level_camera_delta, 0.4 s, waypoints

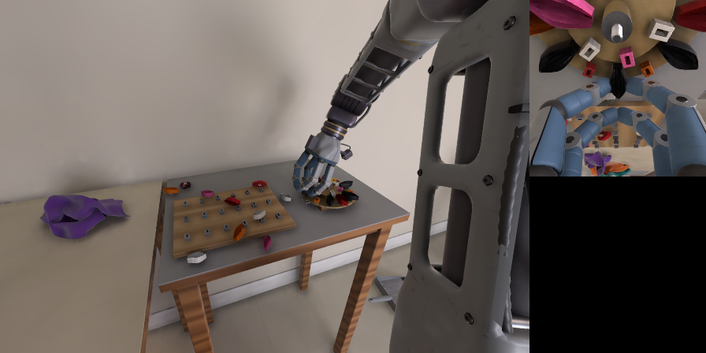R 105 297 496, -39 91 -14, 34 1 -94, 12, tips 19 -13 146, 18 15 146, -18 4 143, -18 -6 143. Base. Head -19 28. Camera 344, 0 47 88, 100 0 0

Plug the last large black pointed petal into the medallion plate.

R500502500500500500488t500512495i499482493m500486493r500513494 B500500500
